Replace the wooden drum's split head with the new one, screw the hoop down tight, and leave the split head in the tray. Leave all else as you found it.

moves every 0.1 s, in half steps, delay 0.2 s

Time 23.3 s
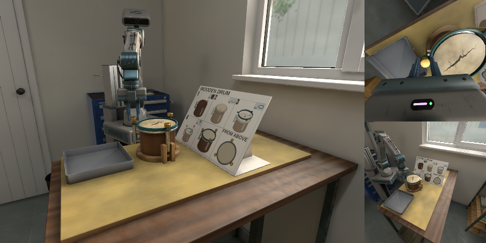C515 R451557459501600500592499538024e438468541

R503500499499378502500
R503500499499380502500
R504500500499380502500
R504500501497378501500
R504500501497378501500
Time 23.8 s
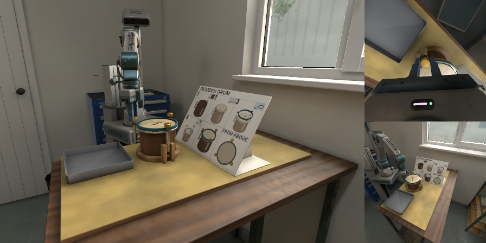C515 R450557459500600501495499600024e434468539

R504500501500378500500
R504500500500378500500
R504500500500378500500
R504500501500406500500
R504500501500454500500
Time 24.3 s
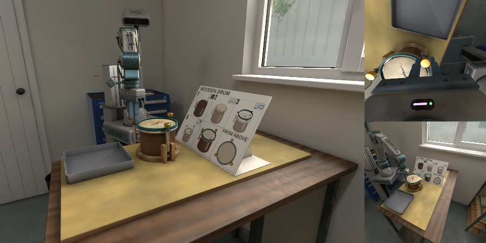C515 R450557459500600500408500540024e430468539

hold
hold
R500500500500500500500
hold
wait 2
R502500501500500500510
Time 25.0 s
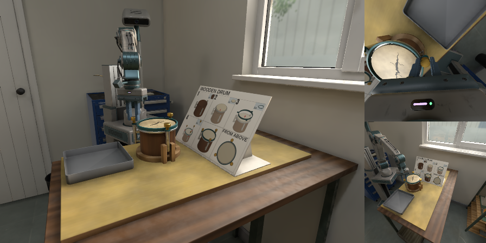C515 R451557459500600500404500529024e429468539

hold
hold
hold
R498500499500504500500
R500500500500542500500
R502500501501588498500
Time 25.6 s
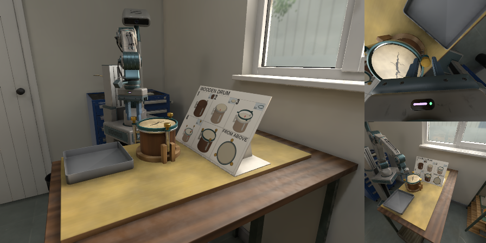C515 R451557459500600500406500533034e429468539

R502500501501614498500
R500500500500620500500
R502500501500622500500
R502500501500622500500
R500500500500620500500
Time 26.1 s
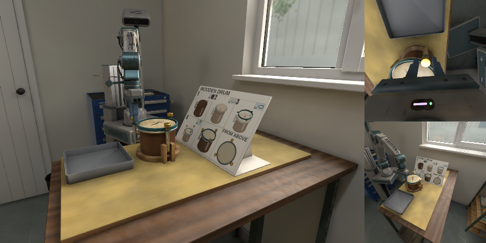C515 R451557459500600500471500596034e433467540

R500500500498620499500
R500500500498622499500
R500498500501622498500
R500500500501620498500
R500500500501620498500
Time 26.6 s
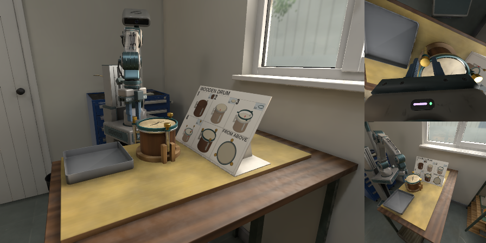C515 R451557459500600500581500559034e437468541

R500500500500620500500
R500500500500622500500
R500500500501622498500
R500500500501620498500
R500500500500620500500
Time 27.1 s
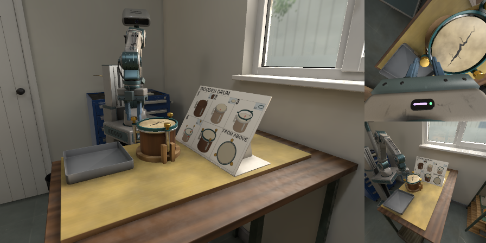C515 R451557459500600500593500462034e441468541

R500500500500622500500
R499500502500622500500
R500500500500618500479
R502500501500580500500
R501500498498532499500
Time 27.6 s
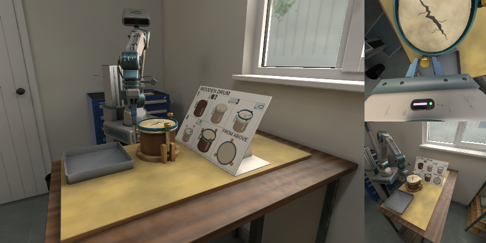C515 R451557459500600500507500400025e446469542

hold
R500500500500496500500
R500500500500460500500
R500500500500412500500
R500500500500386500500
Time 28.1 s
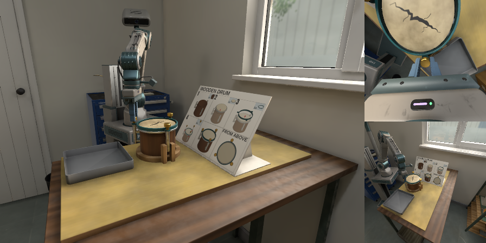C515 R451557459500600500513500401024e446469542

R501500498500380500500
R501498498500380500500
R501498498500378500500
R503498499500378500500
R503498499499378502500
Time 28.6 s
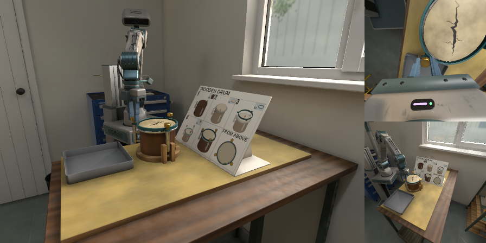C515 R451557459500600500591500458024e441468541

R503498499499378502500
R502500501500378500500
R502500501500380500500
R504500501499380502500
R504498501499378502500
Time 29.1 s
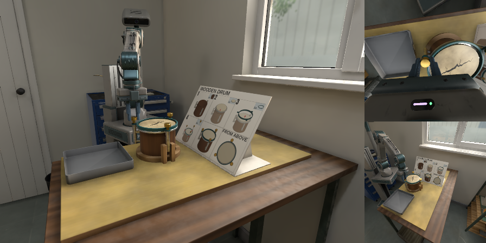C515 R450557459500600500577499563024e437468540

R504500501499378502500
R503500499500378500500
R504500500500378500500
R504500500498380499500
R504500501500380500500
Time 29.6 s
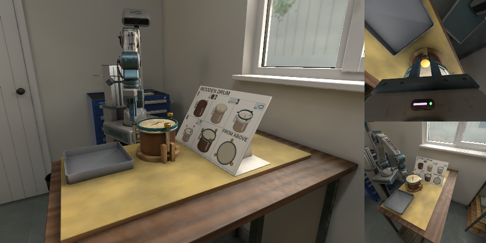C515 R450557459500600500476499597024e433468539

R504500501500378500500
R504498501500380500500
R504498501500418500500
R504500501500466500500
hold
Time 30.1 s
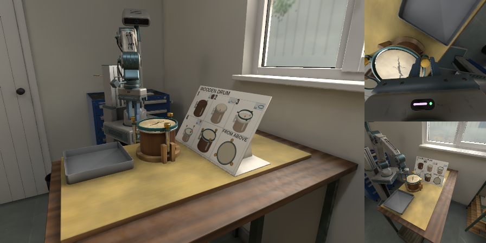C515 R451557459500600500405500532024e429468539

hold
R500500500500500500500
hold
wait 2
R502500501500500500510
hold
